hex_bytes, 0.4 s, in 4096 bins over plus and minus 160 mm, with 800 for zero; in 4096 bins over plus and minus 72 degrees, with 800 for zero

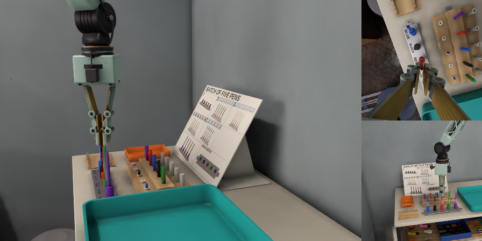R -234 264 1000, 0 100 0, 99 0 -13, 8. Camera 1223, 0 21 98, 100 1 0

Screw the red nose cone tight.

800800800800800804EA2
